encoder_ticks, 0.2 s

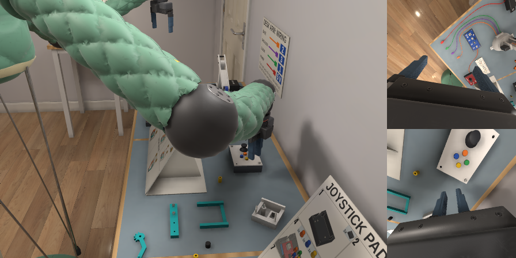R joints 16 65 -39 101 -119 75 118, 622 -543 894, 1 0 -100, 100 -2 1, 22. L joints 45 18 -24 82 32 -115 22, 905 236 1119, 2 1 -100, 0 -100 -1, 110. Torso joints 935. Base. Camera -167 -1056 1503, 62 62 -49, 71 -70 0
2234,2787,1601,3193,692,2898,3391,22,2554,2253,1774,2980,2416,734,2298,110,935,0,0,2048

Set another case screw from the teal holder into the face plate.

2219,2825,1583,3222,706,2865,3226,22,2555,2253,1774,2980,2416,735,2298,110,935,0,0,2048
